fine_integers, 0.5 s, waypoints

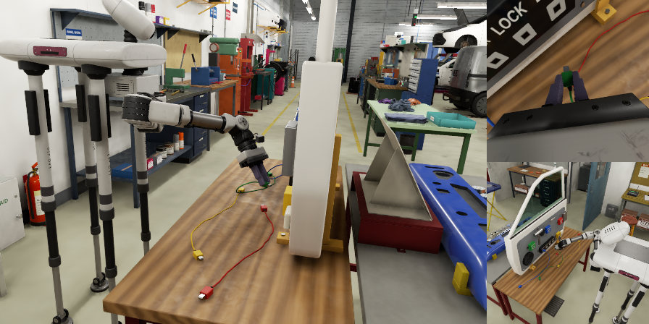R 749 -169 110, 53 -30 -79, -48 -88 1, 19. Base. Camera 911 -1401 546, -18 94 -28, 98 20 4
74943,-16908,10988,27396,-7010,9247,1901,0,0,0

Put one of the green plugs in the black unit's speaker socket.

77565,-10843,14384,29338,-1714,9939,1,-6,-1,-1
